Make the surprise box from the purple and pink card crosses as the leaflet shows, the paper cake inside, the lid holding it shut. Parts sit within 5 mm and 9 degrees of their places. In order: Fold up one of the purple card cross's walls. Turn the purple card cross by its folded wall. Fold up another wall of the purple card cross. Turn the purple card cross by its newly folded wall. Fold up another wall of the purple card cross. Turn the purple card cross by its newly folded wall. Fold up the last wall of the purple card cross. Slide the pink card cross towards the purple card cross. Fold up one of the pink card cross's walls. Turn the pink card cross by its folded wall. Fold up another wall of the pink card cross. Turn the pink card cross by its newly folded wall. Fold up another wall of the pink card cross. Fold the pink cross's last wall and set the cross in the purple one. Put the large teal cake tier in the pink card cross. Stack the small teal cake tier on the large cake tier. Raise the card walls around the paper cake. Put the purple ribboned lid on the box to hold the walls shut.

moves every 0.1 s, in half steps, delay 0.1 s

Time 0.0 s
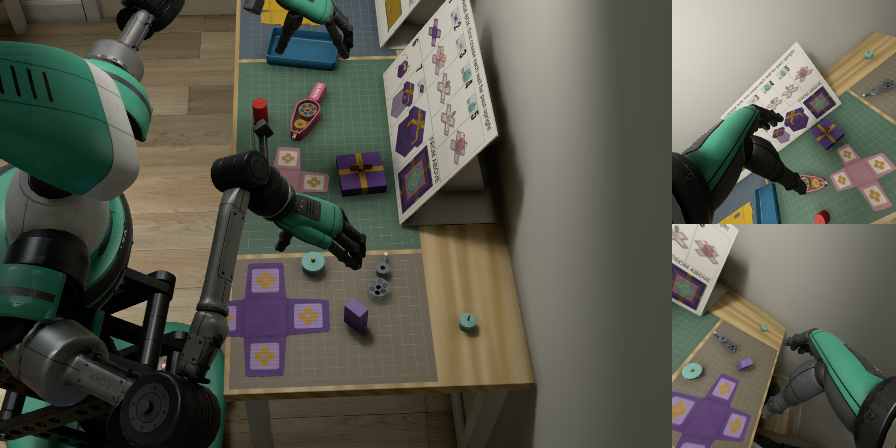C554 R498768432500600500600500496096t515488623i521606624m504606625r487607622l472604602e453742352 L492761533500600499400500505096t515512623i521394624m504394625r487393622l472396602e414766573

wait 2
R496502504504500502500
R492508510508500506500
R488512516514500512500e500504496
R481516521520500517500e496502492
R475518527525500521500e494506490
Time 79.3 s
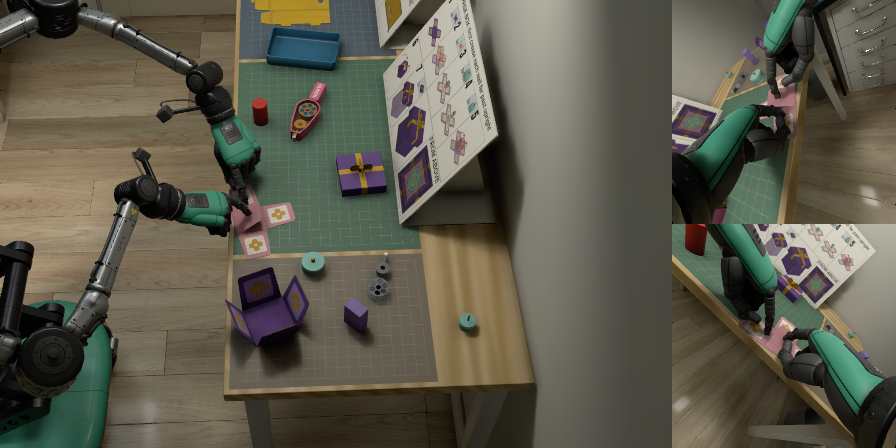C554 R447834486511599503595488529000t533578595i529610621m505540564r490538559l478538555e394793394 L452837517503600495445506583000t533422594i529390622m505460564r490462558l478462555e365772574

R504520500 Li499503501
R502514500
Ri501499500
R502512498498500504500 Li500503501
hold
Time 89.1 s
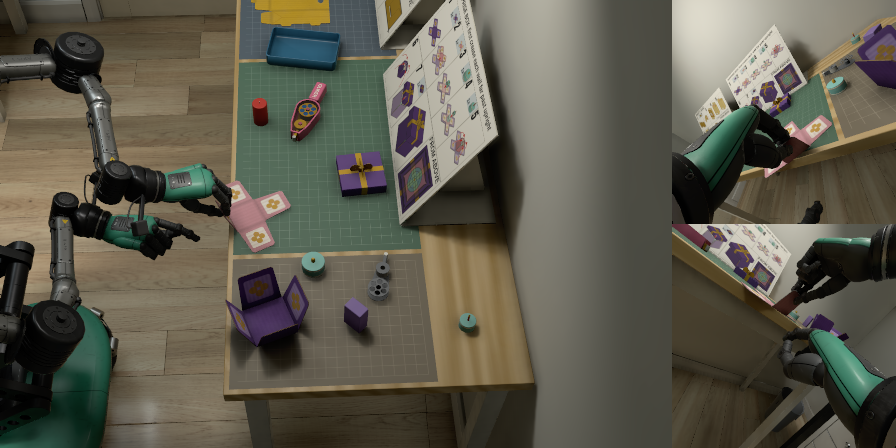C554 R421854487558581489579441485000t533578595i529610621m505540564r490538559l478538555e385809413 L448825489541591512413543475000t516458624i521446625m506449625r490460559l479460553e374793558

R504500484500490500500e499504464 L499494520500542500500t502478490i499512495m499511494
R505498480500488500500e499502458 L501496530500560500500t501480491i497510496r500499499l500499499
R505500480500488500500e501498460 L503498534500570502500t501481492i498509496m503509495
R504498486500490500500 L505498532500572502500t501482492r499498499
R502500492 L507498528500566500500t500483493
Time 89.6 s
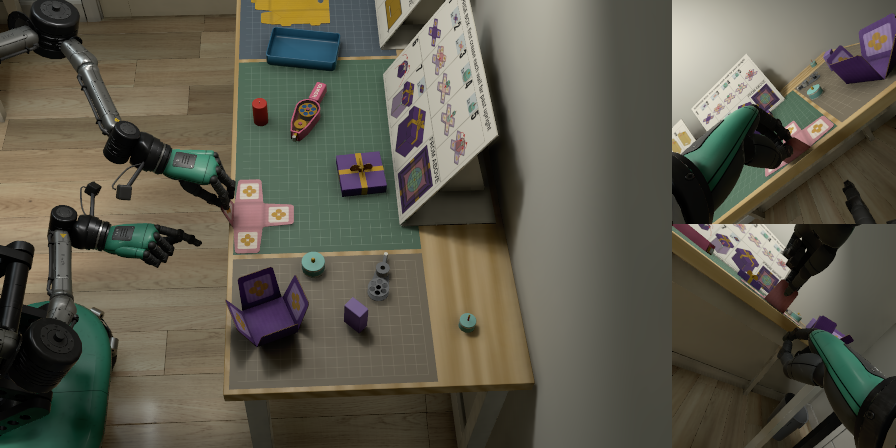C554 R422854483558581495581441492000t533578595i529610621m505540564r490538559l478538555e385810405 L448825495541591493411542518000t515459624i523447625m504449625r490459556l478459551e361785574

L509500526498560500500m501509496
L511498520498552500500i498508497e494442516
L512496514498536500500
L510494510498522500500t500484494m501508495
L504500504498518500500
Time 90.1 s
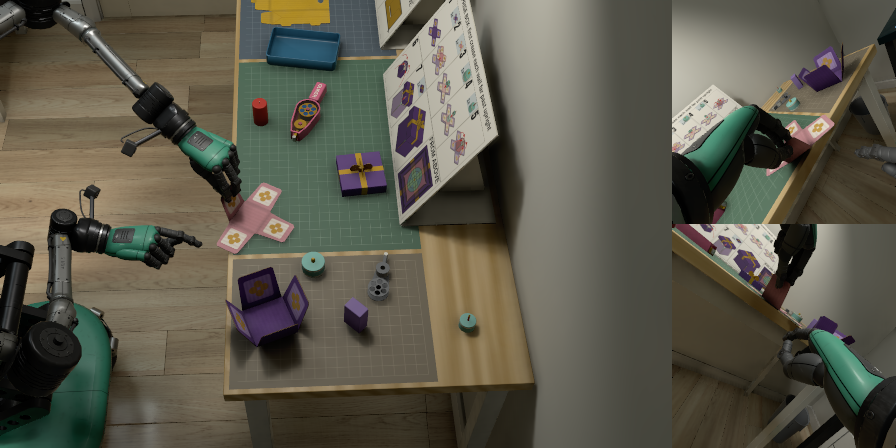C554 R422854482559581495581441493000t533578595i529610621m505540564r490538559l478538555e385809403 L450825499534591475427542554000t515459624i523446625m505449625r490457556l478458551e355772581

L504498504500516500500i499508497e514466494
L506500506500514500500
L506500506500514500500
L506498504500514500500e506506496
L506498504500514500500
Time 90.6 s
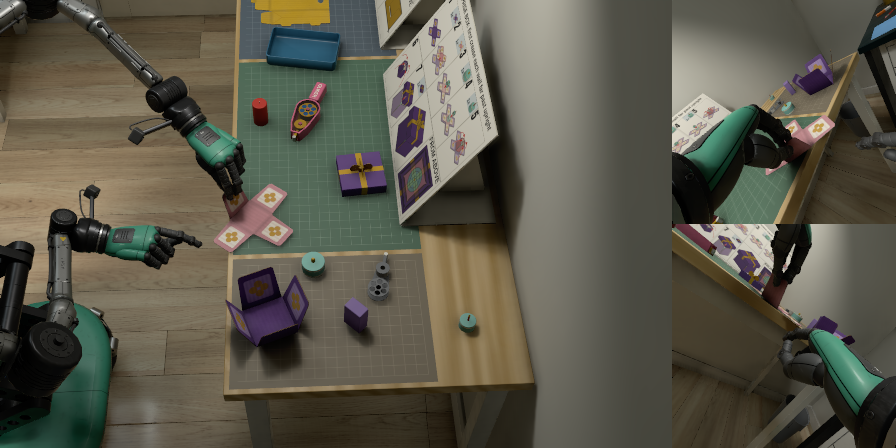C554 R422854482559581495581441493000t533578595i529610621m505540564r490538559l478538555e385809403 L451825501531591471434542562000t516459624i524447625m507449625r490457556l478458551e358765580

L508498504500520500500
L510502510502532500500
L514502510500540500500
L516502508498538500500
L512502504498528500500
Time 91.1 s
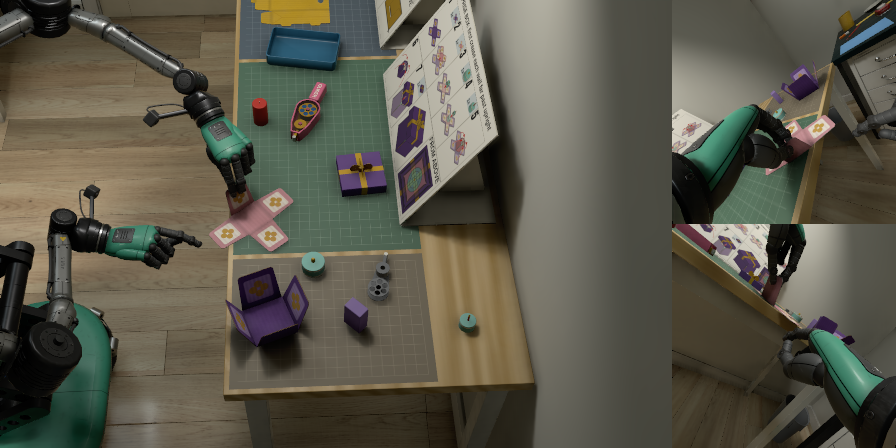C554 R422854482559581495581441493000t533578595i529610621m505540564r490538559l478538555e385809403 L454825503523591465450542576000t516459624i524447625m507449625r490457556l478458551e360775578

L506502502500514500500
hold
hold
R524498497500488500500
R548498493500476500500
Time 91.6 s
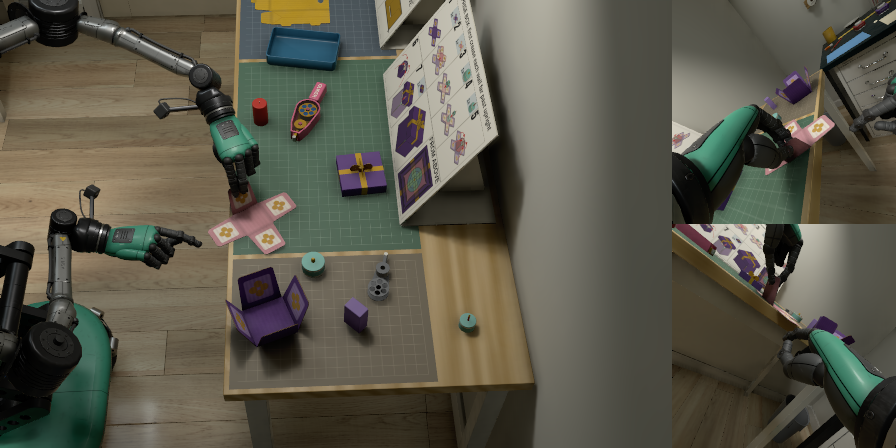C554 R422854482559581495581441493000t533578595i529610621m505540564r490538559l478538555e385809403 L455825503518591462460542581000t516459624i524447625m507449625r490457556l478458551e363778574

R554496490500474500500
R544492491500478500500e515466460
R524476495502486500500e515470472
R508460498502494502500
R502456500500496504500
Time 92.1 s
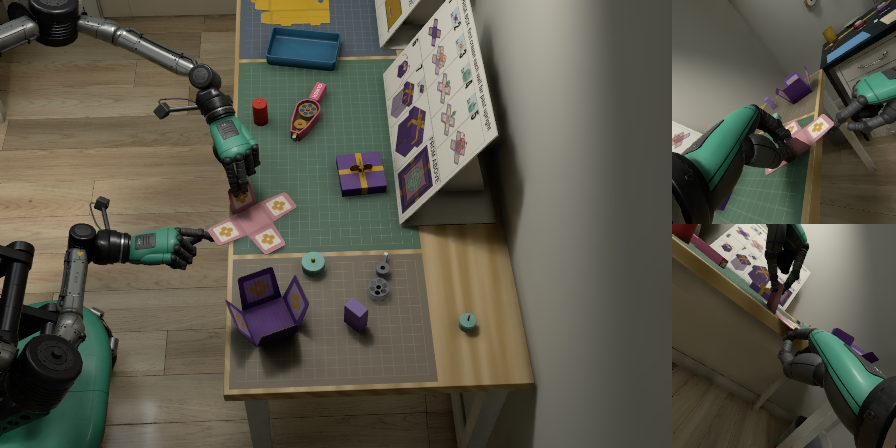C554 R433851481558581507580441509000t533578595i529610621m505540564r490538559l478538555e389802394 L455825503518591462460542581000t516459624i524447625m507449625r490457556l478458551e363778574

R504458496498494506500 L500500500
R510458494498486510500
R518454493498478516500e511452454
R526452493495470522500i500501500e511438448
R534454495493466528500e509432450
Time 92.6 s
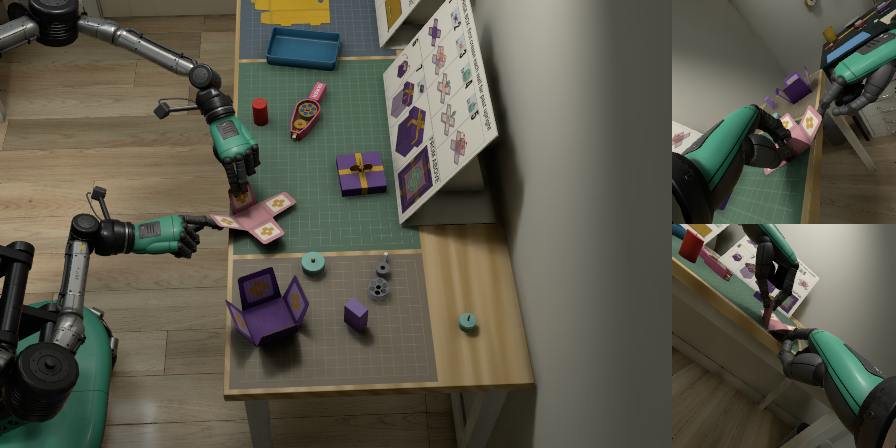C554 R436839480549586511584450520000t533578595i529609621m505540564r490538559l478538555e392794386 L455825503518591462460542581000t516459624i524447625m507449625r490457556l478458551e363778575

R544460497489460530500e509428462
R550468499487460532500e513426478 L500500500500502500500
R552480505485468530500i500501499
R550492511485478528500
R540504517487488524500 Lt499484493m498506497
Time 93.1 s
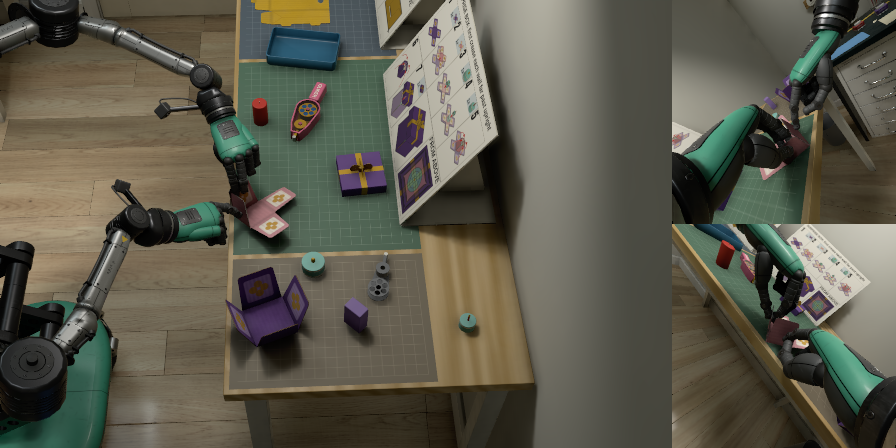C554 R447832481520597512583476551000t533578595i528607622m505540564r490538559l478538555e395776379 L455825503518591462461542582000t516460624i524446626m507450624r490457556l478458551e364778574

R531512519492494518500
R520520513494498510500i501502499
R510520504496500506500
R502518502i501501500
R502514500i501500500
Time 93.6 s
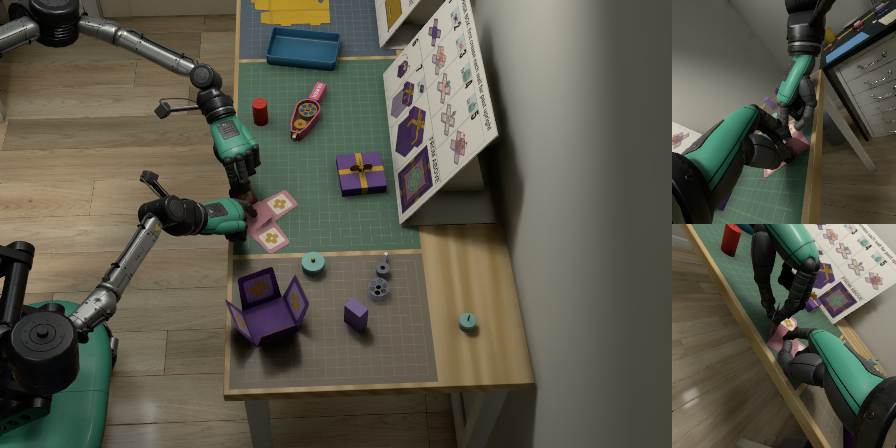C554 R453836484508600506582490556000t533578595i529611620m505540564r490538559l478538555e398773388 L455826503518591462461542582000t515459624i524446625m505449625r490457556l478458551e364778574

R500510500i500499501
hold
hold
R500490500494500508500e504480510
R502468500490500512500i500499501
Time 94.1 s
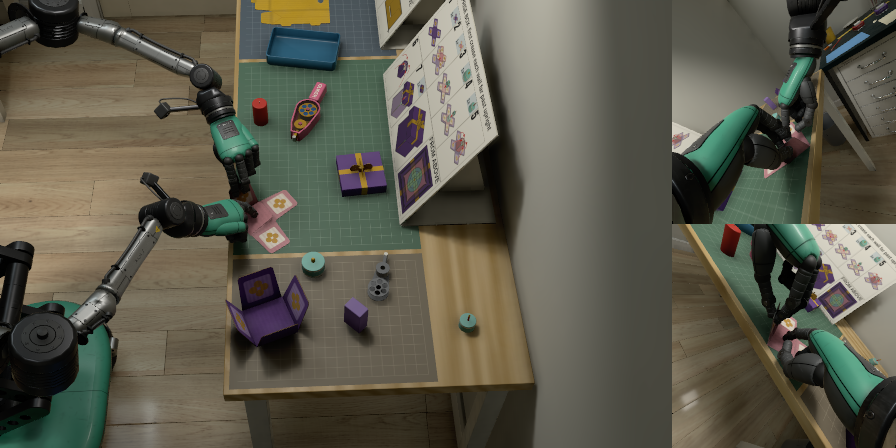C554 R453836484509599507582489556000t533578595i529611621m505540564r490538559l478538555e398774388 L455825503518591462461542582000t515460624i524446625m505450624r490457556l478458551e364778574

R506440500488502516500
R504426498488502518500
R502428500490500516500i500500499
R500448498492498514500
R492480494
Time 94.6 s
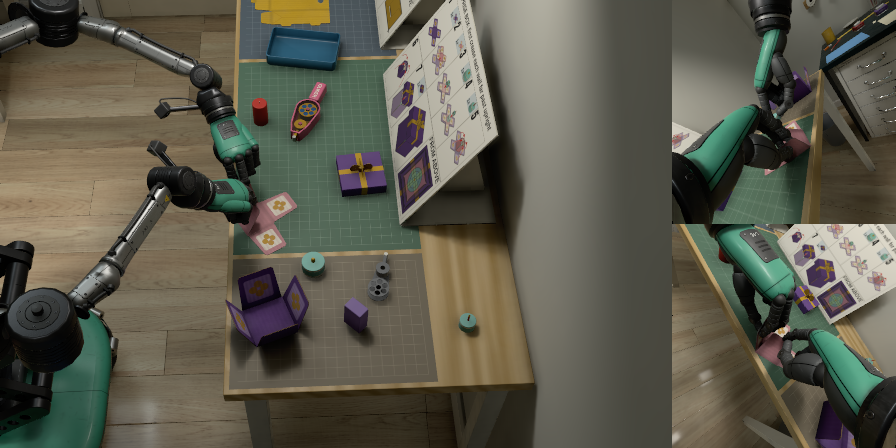C554 R453821484495600497583506556000t533578595i529610622m505540564r490538559l478538555e400765392 L455825503518591462461542582000t515459624i524447625m505449625r490457556l478458551e364778574

R484510488498500502500e498494488
R475524481
R469520479
R463512475
R461504475 Lt499488496i498506498m500505498
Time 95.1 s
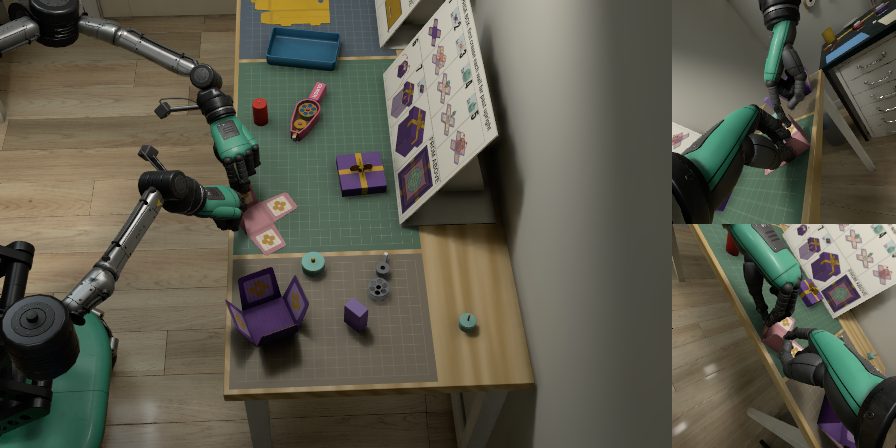C554 R448824480493600495582508556000t533578595i529610621m505540564r490538559l478538555e399763389 L455825503518591462461542582000t515459624i524447625m505449625r490457556l478458551e364778574

R469494481 Lt500496499i499502499m500502499
R480484487 Lt500501500i500499500m500499500
R492468494 Lt500501500i501498500
R490464494500502498500 Lt500501500i501498500m500498500
R460496483508514484500 L498498500t500502500i500497500m500498500
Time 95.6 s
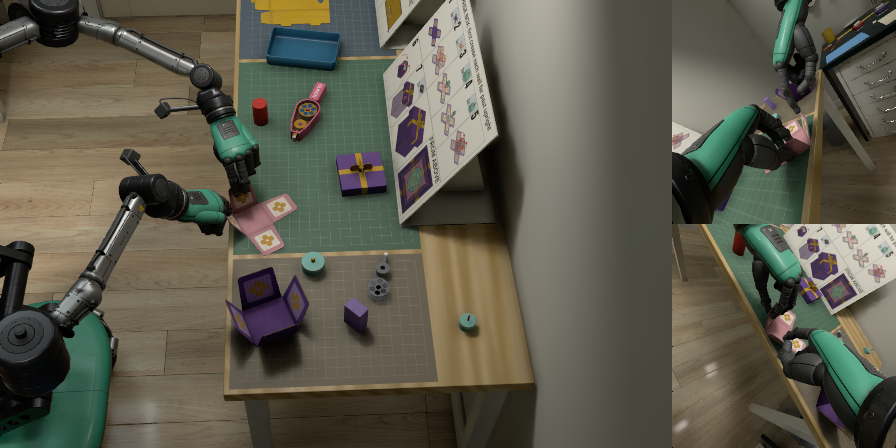C554 R442819476494600496583508556000t533578595i529610621m505540564r490538559l478538555e397762382 L455825503518591462461542582000t515462624i524445625m505447625r490457556l478458551e364778574

R431538470517524470500 L498494502t500506500i500494500m500493500r500501501l500501501
R427568472521530461500 L496478508t500511500i500489500m500488500r500503503l500500503
R442578486521532457500e488570488 L494464514500498498500m501489500r500502506l500501503
R462586505517532454500e501584526 L488466512500490500500t500506500i500494500m501493500r500501504l501502506
R476588517513530458500e505590552 L484474502500480500500r500500503
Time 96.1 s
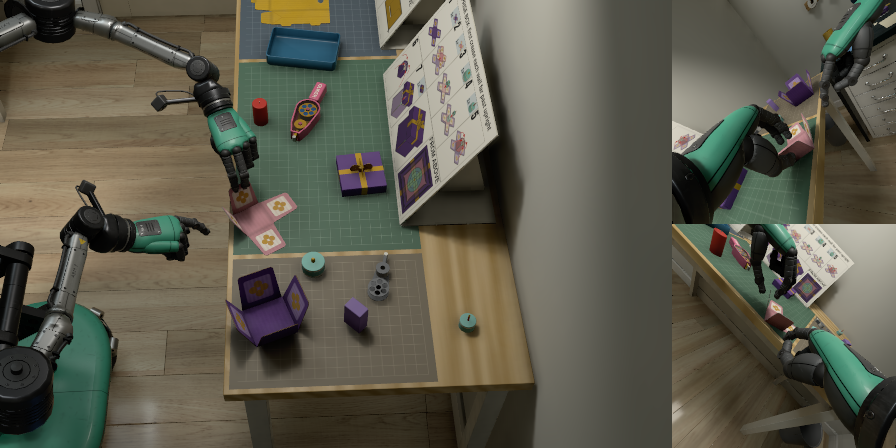C554 R430830471521598508590478537000t533578595i529610621m505540564r490538559l478538555e393771373 L454822505518591462461542582021t515471624i524435625m506436625r490460559l478459554e362776576

R486564516509522470500e503570548 L486484494500478500500r500500502l500500503
R494536510504512482500e501540532 L490490492500478500500m500499500r500500502l500500502
R498522504502506488500e501524520 L490498492500480500500r500500502
R498518504502506492500 L492496492500480500500r500500502
R498518506500506492500 L492496492500480500500r500500502
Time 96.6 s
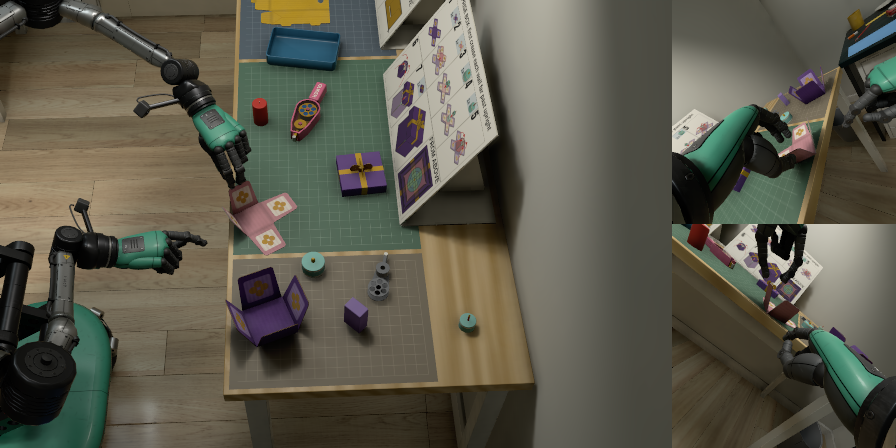C554 R427844474545589510587454519000t533578595i529610621m505540564r490538559l478538555e393786382 L452818504525591466446542573026t515473624i524433625m506433625r490460564l478461559e356771580

R498518506500506492500 L492494492500480500500e494462506
R498520506502506492500 L490496492500478500500
R498518504502506492500 L492496492500478500500
R496518504500506492500 L490498490500480500500
R498512504500504494500 L490496490500480500500
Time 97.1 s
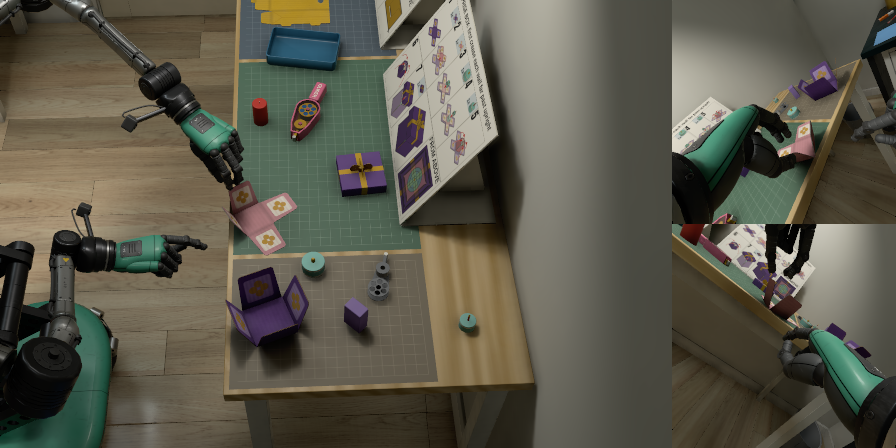C554 R426849475552585508584447513000t533578595i529610621m505540564r490538559l478538555e393792387 L449817502532591472432542561026t515473624i524433625m506433625r490460566l478461559e355762581

R498510504500502496500 L492496490500476500500
R500508502500502496500 L494496492500474500500
R498508502500502496500 L496496492500474500500
R498508502500502496500 L496496492500476500500
R498508502500502496500 L494498490500476500500
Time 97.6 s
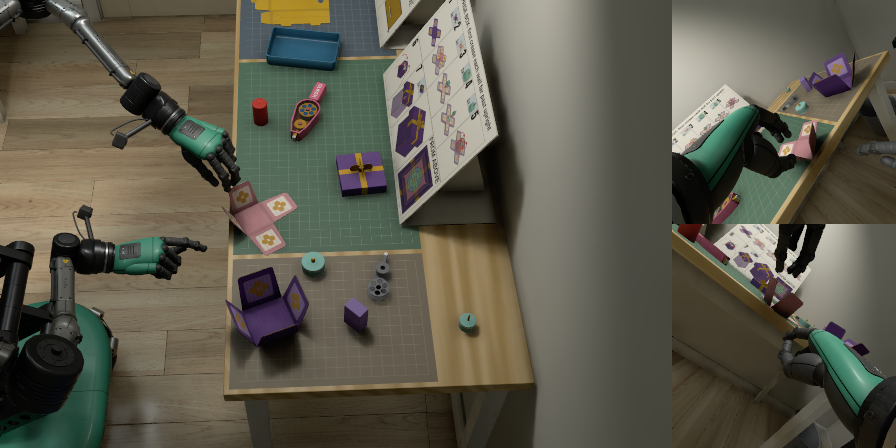C554 R426852476556583507582444511000t533578595i529610621m505540564r490538559l478538555e392795390 L448816500536591479421542545026t515473624i524433625m506433625r490460566l478461559e353767582

R500506502500502496500 L494498490500476498500
R500506502502502496500 L494496490500476498500
R500506502502502498500 L494498484500464500500
L495500474500444500500e561520458
L499504462500428500500e592526429
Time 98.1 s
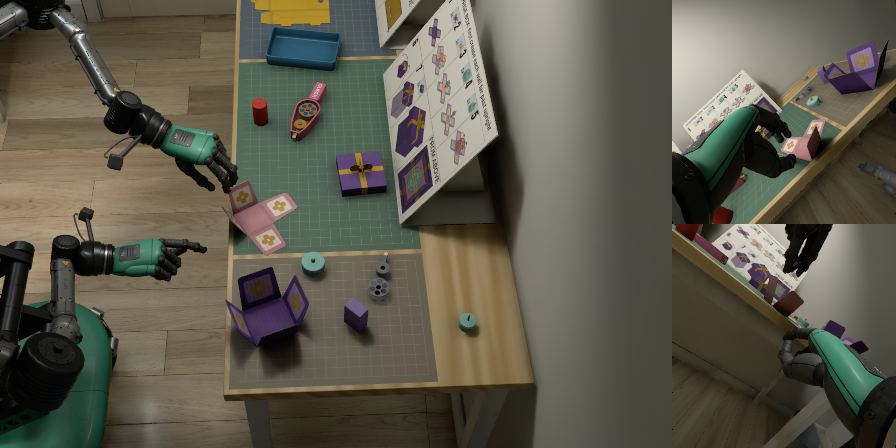C554 R426854476558581507580441509000t533578595i529610621m505540564r490538559l478538555e392797392 L446816497541591490412542521026t515473624i524433625m506433625r490460566l478461559e357772580

L507506456500420500500e609532397
L511512456500422500500e603538379
L513514458502428500500e588534372
L509514466502440500500e563526386
L507510474502456500500
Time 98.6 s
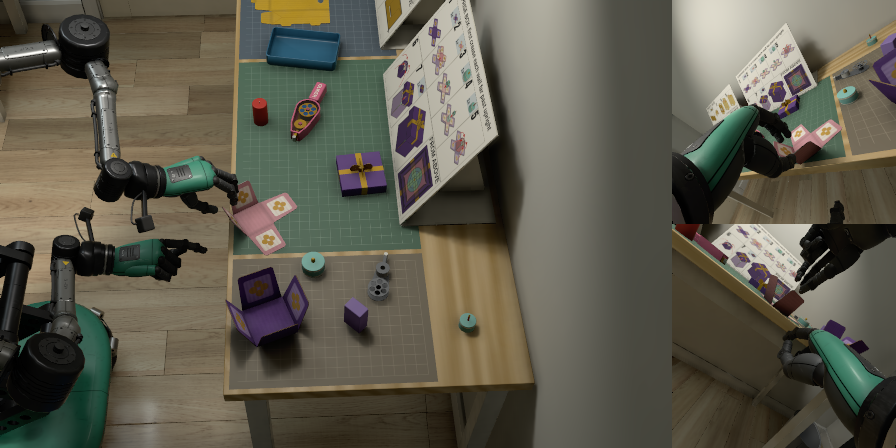C554 R426854476558581507581441509000t533578595i529610621m505540564r490538559l478538555e392797392 L449818487539591517418542462026t515473624i524433625m506432625r490460566l478461559e381780555

L504506486502474502500
L502504494
L500502498500498500500
hold
hold
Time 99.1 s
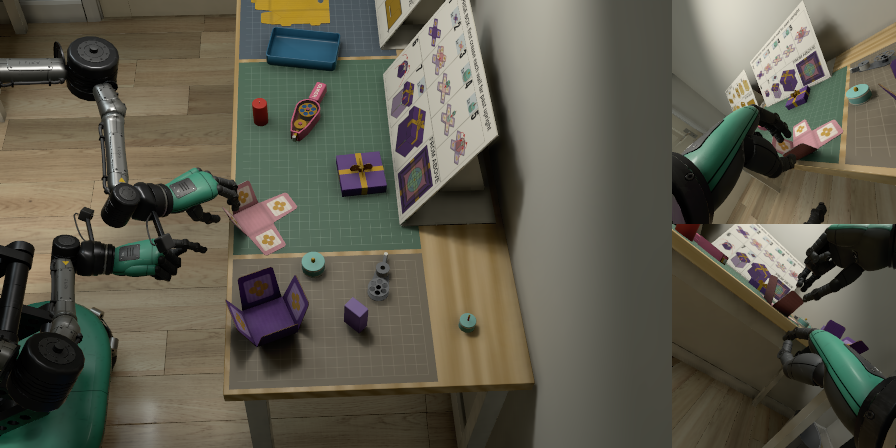C554 R426854476558581507581441509000t533578595i529610621m505540564r490538559l478538555e391797392 L450820485535591524425542449026t515473624i524433625m506433625r490460566l478461559e387783543

L502506500t500497500i500502500m500502500
L506512502t500496499i500501500
L508520504t501487497i499505499m500506498r500499498l501500498
L508522504500502500500t500498500i500501500m500501500r500500501l501500500
L506520502t501493498i499504499m500504499r500500499l501500499
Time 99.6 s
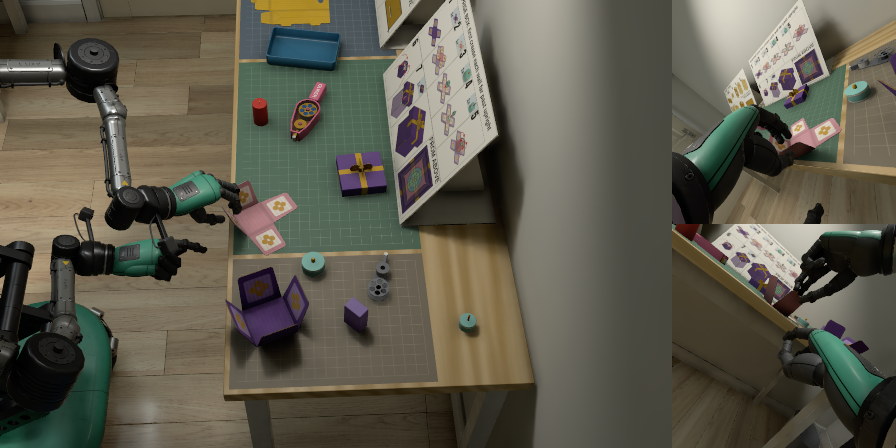C554 R426854476558581507581441509000t533578595i529610621m505540564r490538559l478538555e391797392 L451823485535591523425542449014t515465623i523436625m506437624r490460565l479461558e386784542

L504514502t500506502i500499501m500499501r500500501l500500501
L502508500l500500501
Lr500500501
L500500500
Lt500496500i500504500m500502500
Lt500493500i500506500m500505500
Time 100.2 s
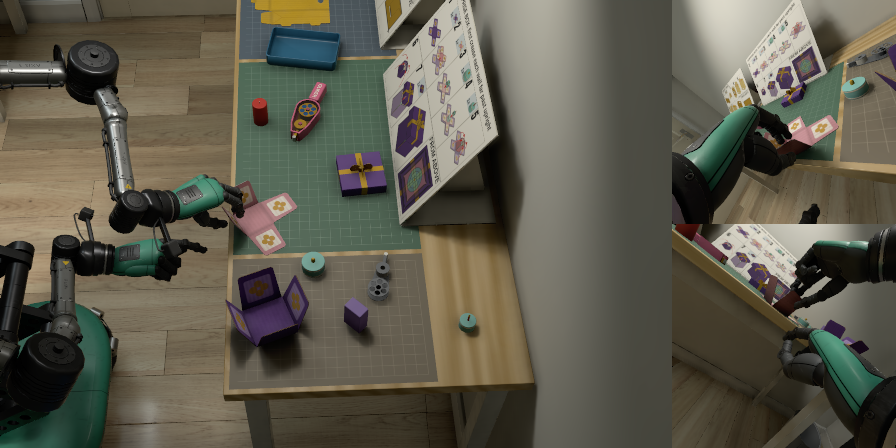C554 R426854476558581507581441509000t533578595i529610621m505540564r490538559l478538555e391797392 L452825486535591523425542450020t515470625i523435626m506436625r490460566l479461560e386785542

Li500506499
Lt500494499i500506499m500505500
Lt500495500i500505500m500505500
Lt500496500m500505500
Lt500496500i500505500m500505500
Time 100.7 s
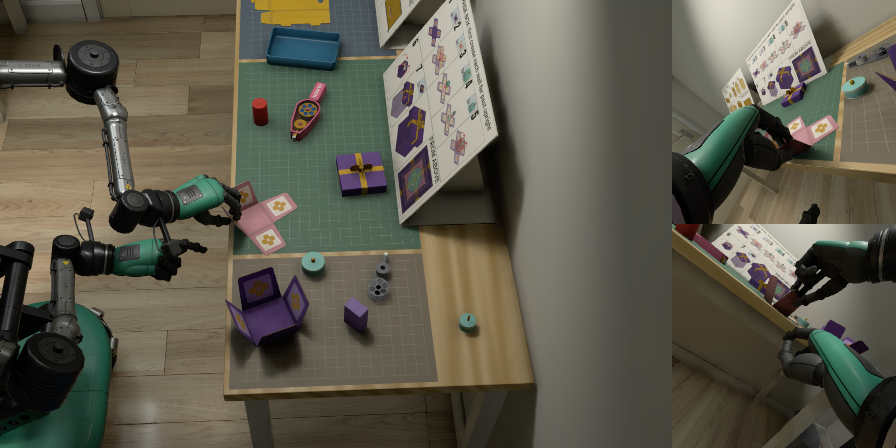C554 R426854476558581507581441509000t533578595i529610621m505540564r490538559l478538555e391797392 L452826486535591523425542450005t515462624i523443625m506442625r490460566l479461560e386785543

Lt500496500i500505500m500505500
Lt501485494i499506497m500506496r500500499l500500499
Lt503470485i497512493m499511492r500500497l500500497
Lt505461476i495517490m498516489l501500497
Lt505464478i495518491r500500497
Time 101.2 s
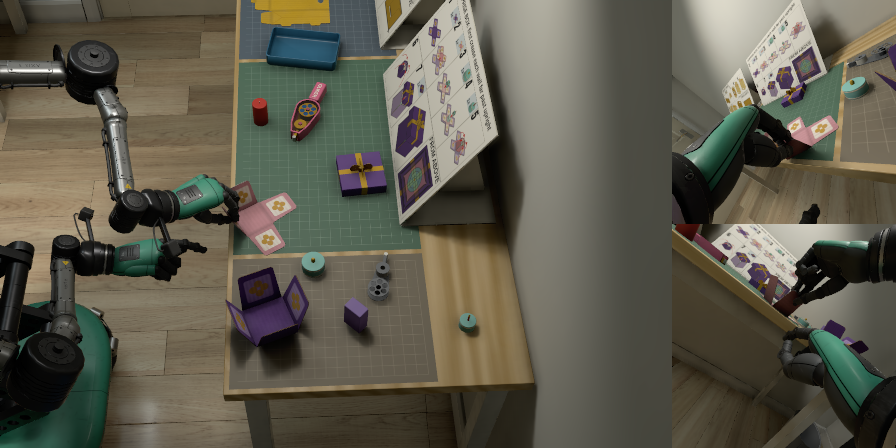C554 R426854476558581507581441509000t533578595i529610621m505540564r490538559l478538555e391797392 L452825486535591523425542450000t515458624i524447625m507446625r490460565l479461558e386785543

Lt505465479i494519491m498518489r500500497l501499498
Li493518491l501500498
Lr500500497l500500498
Li495519490l500500498
L500500500500502500500t506466481i496518491m499517491r500499497l500500498
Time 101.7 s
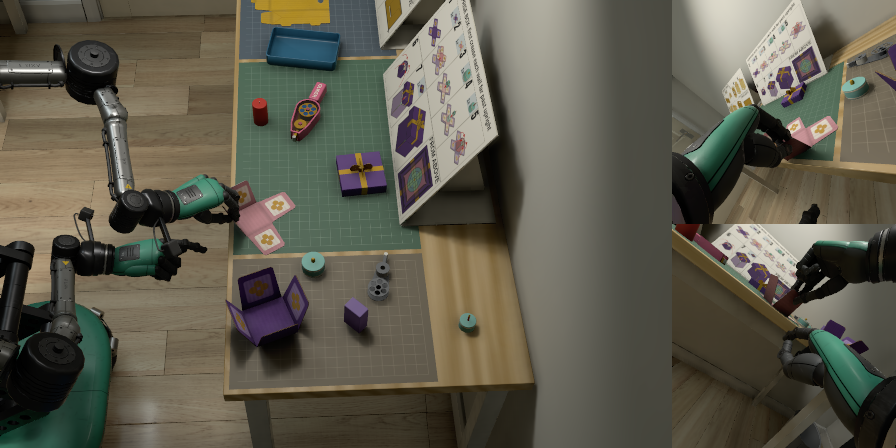C554 R426854476558581507581441509000t533578595i529610621m505540564r490538559l478538555e391797392 L452826486535591523425542450000t515457623i523447625m505446624r490460560l479461555e386785543

R498500504500504500500 L498496504500508500500t505472485i496515493m500514493l500499498
R496500508500506500500 L494494508500518500500t504476488i497513494m499512494r500499498
R492498514498510500500e501508530 L492494516500536500500t503478490i498512495m497510495r500499498l500499499e476480565
R490498518498514500500e499512540 L489496526500552500500t502480491i498511495l500499499e457472593
R489498522500518498500e495520544 L489496532500564500500t503481492i497510496m499510495r500499499e437468608
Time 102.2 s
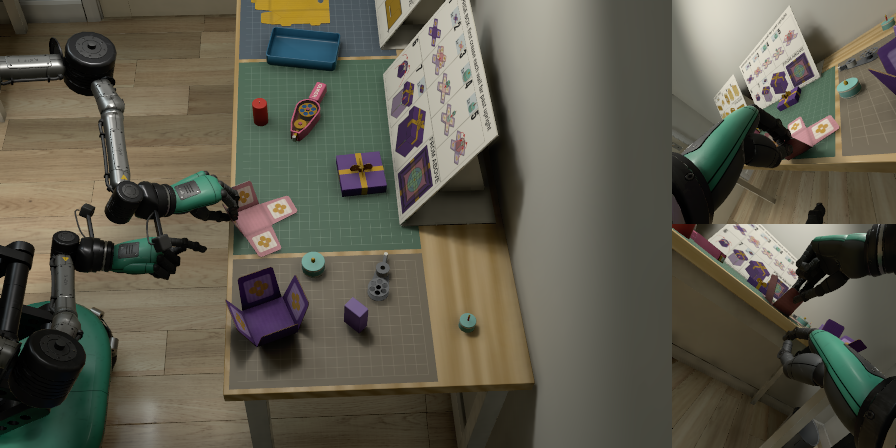C554 R425854477558581505581441506000t533578595i529610621m505540564r490538559l478538555e391798395 L451825487537591520420542457000t516457624i524447625m507446625r490459557l479460552e383783550

R489500522500518498500e493522544 L491498534500572500500t503482493m500509496r499498499l500499499e421466610
R490500518500514500500 L495498534500574500500t503483493i498509496e413466600
R492500512500510500500 L499500534500574500500m500508496e416466582
R496498508500506500500 L503500532500574502500t503483493e428460562
L507500532500574502500t503484494e451454539
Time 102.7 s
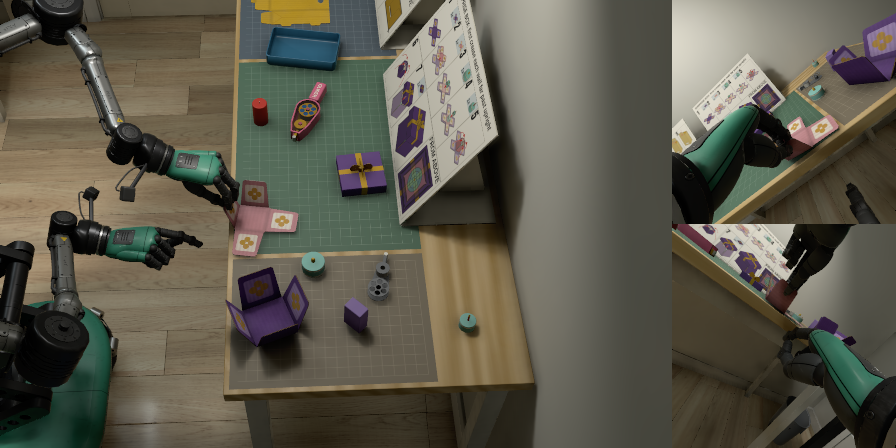C554 R422854482559581496581441494000t533578595i529610621m505540564r490538559l478538555e390803405 L449825495542591493411542517000t515458624i523447625m506446625r490457556l478458551e364774575

L509496524498560500500i498509497e477450519
L510494516496544498500
L508498508496534500500
L510498504498530500500
L516496512500532498500e547390447
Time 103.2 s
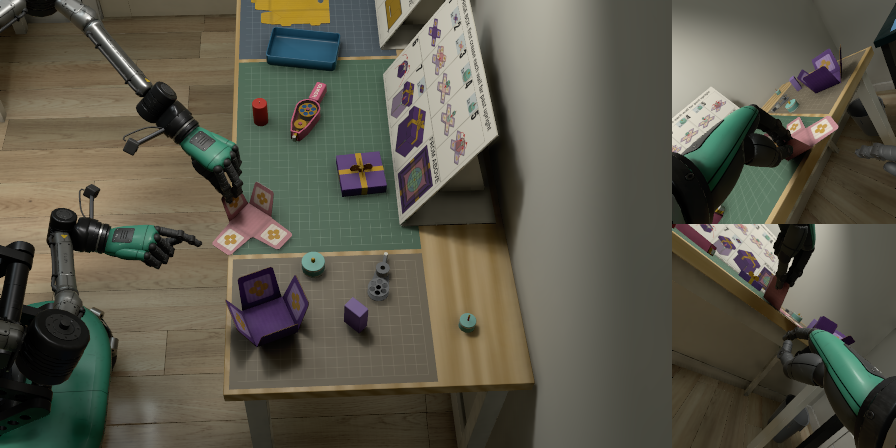C554 R422854483559581495581441493000t533578595i529610621m505540564r490538559l478538555e390803406 L451825499533591473429542557000t515458624i523447625m506446625r490457556l478458551e359761579

L519496519500538498500e548418445
L515500518500542502500e541462455
L510508512502540504500e535494467
Re500502500 L508504508502532502500e529508475
L504504504500522500500e520514485
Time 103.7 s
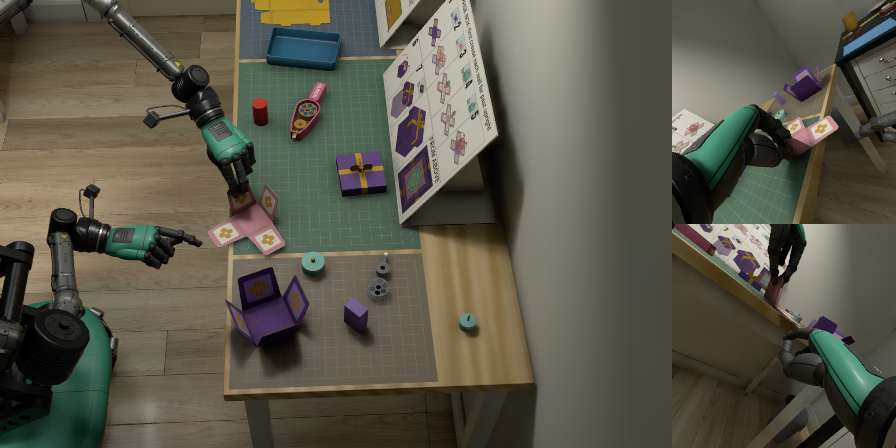C554 R422853483559581496581441493000t533578595i529610621m505540564r490538559l478538555e390803406 L454825503523590464452543577000t515458624i523447625m506446625r490457556l478458551e370745568

L502500500500514500500
L500502500e506512498
Le498512506
hold
L500500500
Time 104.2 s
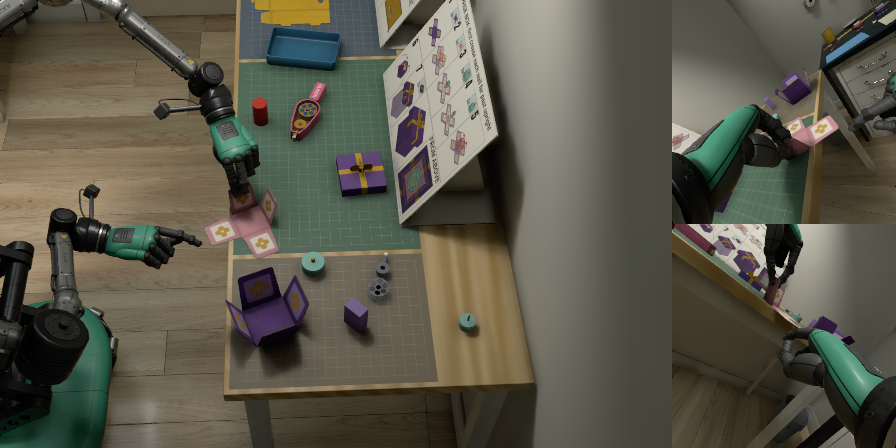C554 R422854483559581495581441493000t533578595i529610621m505540564r490538559l478538555e390803406 L455825503518591462461542582000t515458624i523447625m506446625r490457556l478458551e373748566

hold
hold
R524500507500496500500
R548498513500492500500
R546492513
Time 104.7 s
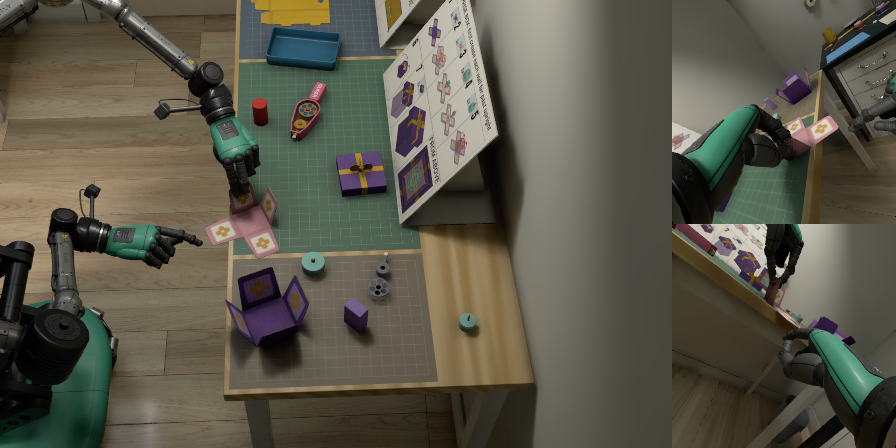C554 R424854483559581496581441494000t533578595i529610621m505540564r490538559l478538555e390803406 L455825503518591462461542582000t515458624i523447625m506446625r490457556l478458551e373748566

R528484509500496500500
R512470504500496500500e512478494
R504458500500496502500e514474488
R502454498500494504500e513474480
R504456494500492508500i499500501e513474472
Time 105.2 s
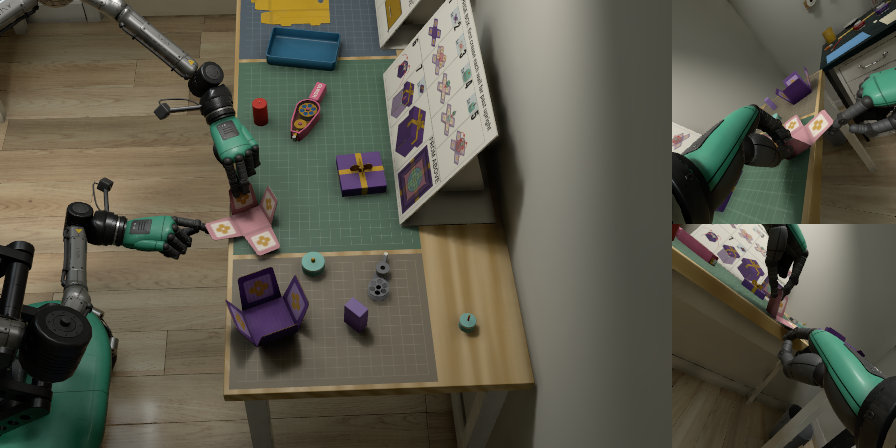C554 R431848485558581499581442498000t533578595i529610621m505540564r490538559l478538555e392798404 L455825503518591462461542582000t516458624i524446625m506447625r490457556l478458551e373748566

R512454490500482514500e513462454
R522454489499472520500e512452434
R532452489497466526500i500501499e508442428
R540458489495464532500e506440434
R548464491491460534500e504438444 Li498509496m500506497
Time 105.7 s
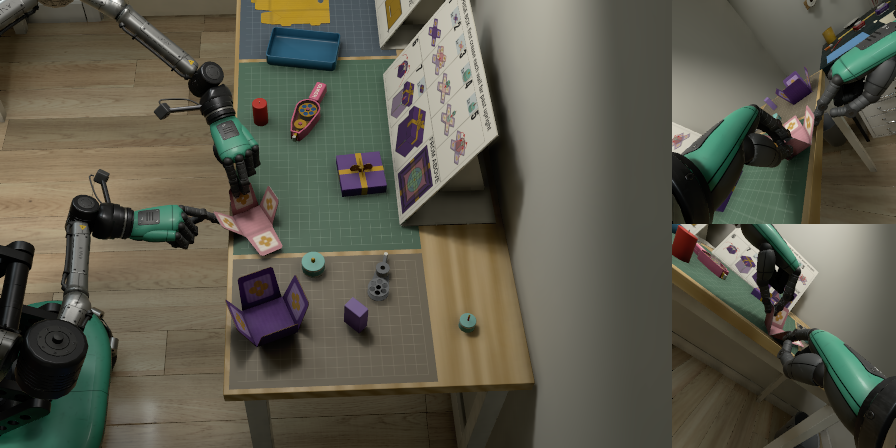C554 R435837484545589507588454515000t533578595i528609622m505540564r490538559l478538555e396787391 L455826503518591462461542582000t516458624i524446626m506447625r490457556l478458551e373748566

R552474495491460534500i500501500e503442464
R552484503491472530500
R546498509491486526500
R534512513491494520500i501501499
R526518511494498514500
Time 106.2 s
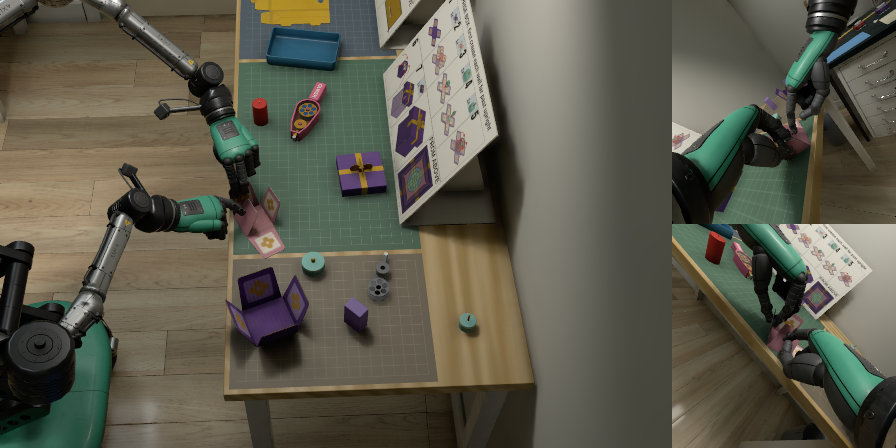C554 R446831483518598508589480542000t533578595i528610622m505540564r490538559l478538555e397775386 L455825503518591462461542582000t516458624i524446625m507447625r490457556l478458551e373748566

R516522506496500508500
R508524504498500504500
R504516500
R500508498i499499500
hold
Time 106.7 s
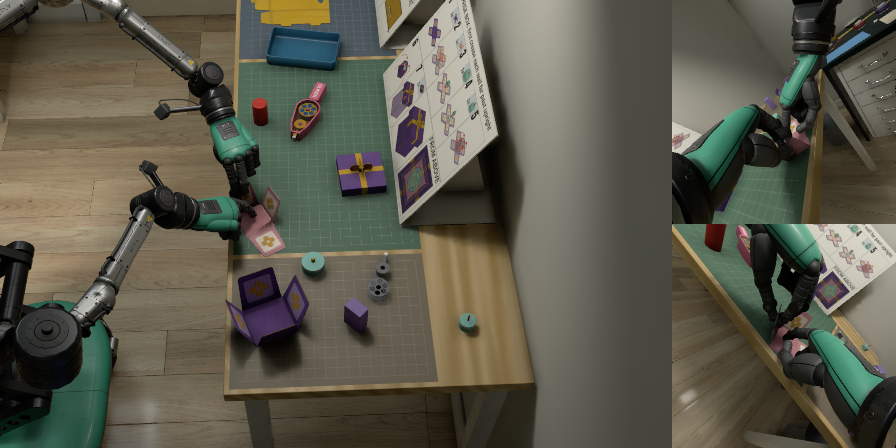C554 R451836485509599505589490544000t533578595i530611621m505540564r490538559l478538555e399776391 L455826503518591462461542582000t516458624i524446625m507447625r490457556l478458551e373748566

Ri498499501
Ri498498501
hold
R500504498498502504500i498498501
R500488498496502508500
R502466498494502512500e508472510
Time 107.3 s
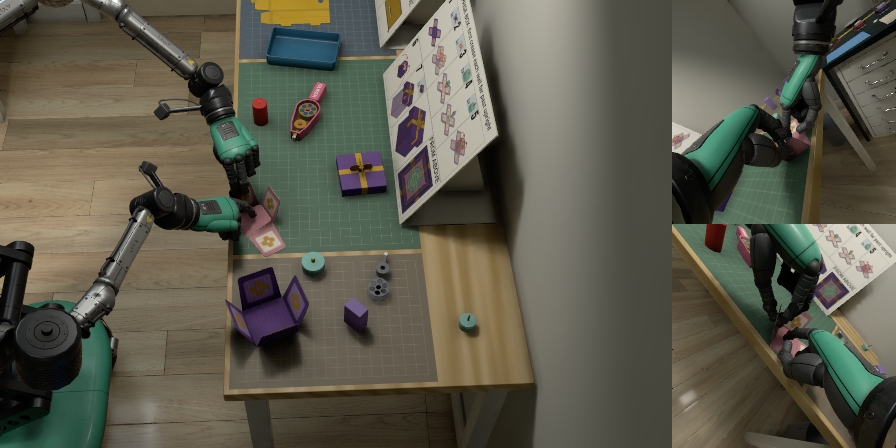C554 R451836485509600505589490544000t533578595i529611621m505540564r490538559l478538555e398776391 L455826503518591462461542582000t516458624i524446625m507447625r490457556l478458551e373748566

R504440498492500516500i499498501e510456516
R506424498489500520500i501500500
R504428500492500518500i501501500
R498448500494500514500
R492482494
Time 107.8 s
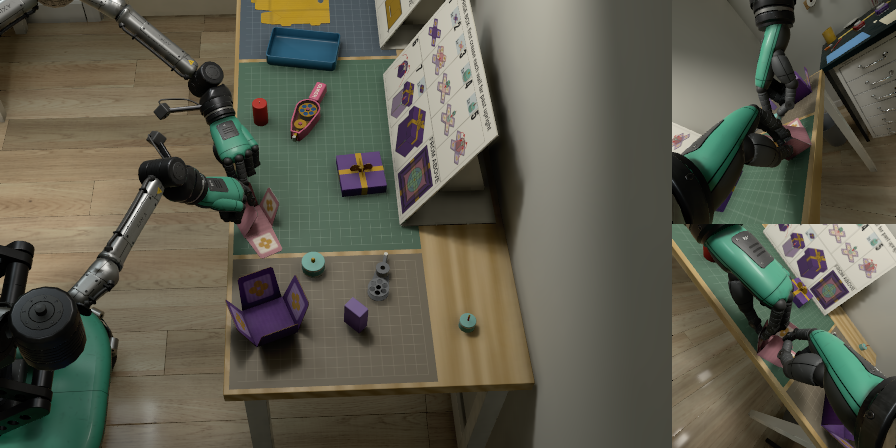C554 R451821485494600498590506544000t533578595i529610622m505540564r490538559l478538555e400767394 L455825503518591462461542582000t516458624i524446625m507447625r490457556l478458551e373748566

R482510490498500502500
R472522485
R464520483
R459514481
R459506479e493496470 Lt501488495i498507497m499505497
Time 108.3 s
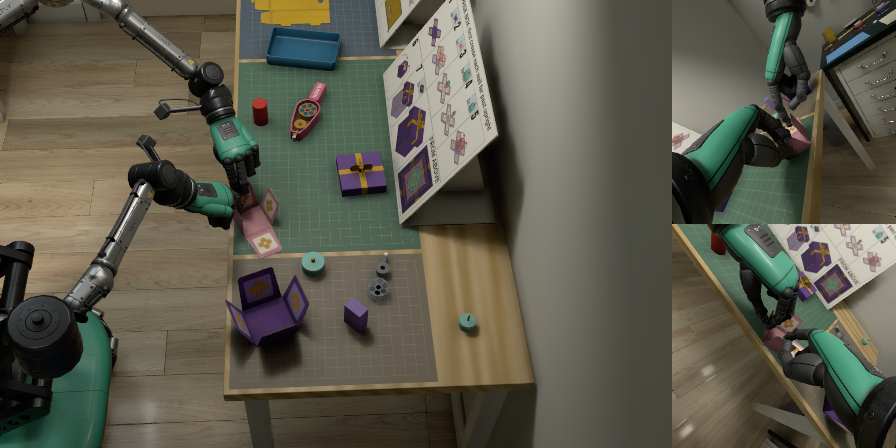C554 R445823481493600496590508544000t533578595i529610622m505540564r490538559l478538555e400767391 L455826503518591462461542582000t516458624i524446625m507447625r490457556l478458551e373748566

R468496483 Lt500496499i499502499m500502499
R480484491 Lt500501500i500499500m500499500
R490468496 Lt500501500i500499500m500499500
R488462498500502498500 Lt500502500i500498500m500498500
R458494489506514484500 L500498502t500502500i500498500m500498500
